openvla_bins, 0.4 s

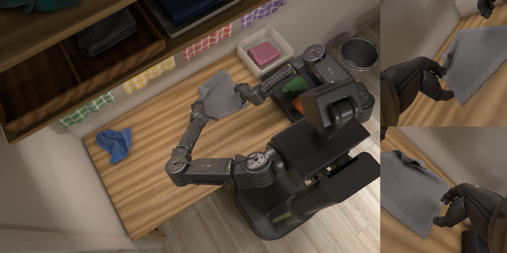R 256 -161 1563, 6 30 95, -46 -84 30, 42, tips 12 13 104, 17 66 105, 4 67 106, -11 67 102, -23 69 91. L 59 -74 1549, 9 30 95, 11 94 -31, 42, tips 12 -12 104, 18 -66 105, 4 -66 105, -11 -67 102, -23 -69 91. Base. Camera 2288, -10 -36 -93

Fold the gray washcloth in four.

136 148 133 129 129 133 131 128 128 128 128 128 128 128 128 128 128 128 128 128 128 128 131 139 135 126 121 109 133 128 128 128 128 128 128 128 128 128 128 128 128 128 128 128 128 128 128
